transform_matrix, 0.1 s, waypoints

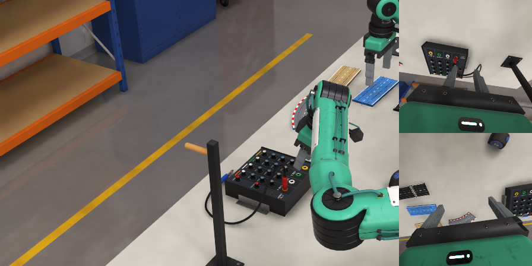R 639 -269 255, 0 0 -100, 0 100 0, 110. L 655 148 199, 34 0 -94, 0 100 0, 40. Camera 4 1367 1162, 53 -66 -53, -81 -58 -8
right matrix: -1.000 0.000 -0.002 0.639 0.000 1.000 -0.001 -0.269 0.002 -0.001 -1.000 0.255; gripper: 0.110
left matrix: -0.942 -0.004 0.337 0.655 -0.003 1.000 0.005 0.148 -0.337 0.004 -0.942 0.199; gripper: 0.040

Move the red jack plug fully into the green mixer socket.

right matrix: -1.000 0.000 -0.001 0.639 0.000 1.000 -0.001 -0.269 0.001 -0.001 -1.000 0.255
left matrix: -0.863 0.004 0.505 0.693 0.002 1.000 -0.003 0.113 -0.505 -0.001 -0.863 0.129
